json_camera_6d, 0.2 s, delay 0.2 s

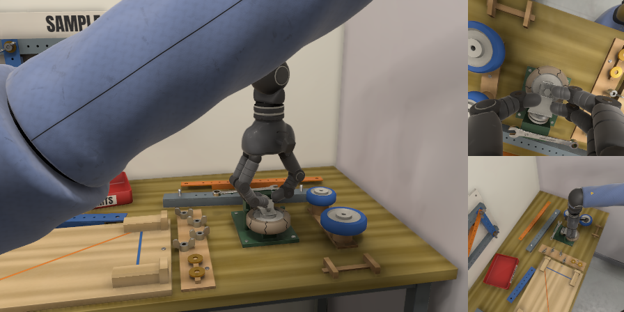R 72 96 857, 2 96 29, -93 12 -35, 14, tips 0 -19 159, 15 17 160, -15 18 160. Base. Camera 434, -2 -95 -30
{"arm": {"position": [0.072, 0.096, 0.857], "rotation": [0.367, 0.263, -0.892, -0.930, 0.121, -0.347], "gripper": 0.014, "thumb": [0.000, -0.019, 0.159], "index": [0.015, 0.017, 0.160], "middle": [-0.015, 0.018, 0.160]}, "base": [0.000, 0.000, 0.000]}

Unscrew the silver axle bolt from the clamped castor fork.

{"arm": {"position": [0.071, 0.101, 0.859], "rotation": [0.310, 0.269, -0.912, -0.950, 0.111, -0.290], "gripper": 0.014, "thumb": [0.000, -0.020, 0.158], "index": [0.015, 0.018, 0.160], "middle": [-0.015, 0.018, 0.160]}, "base": [0.000, 0.000, 0.000]}
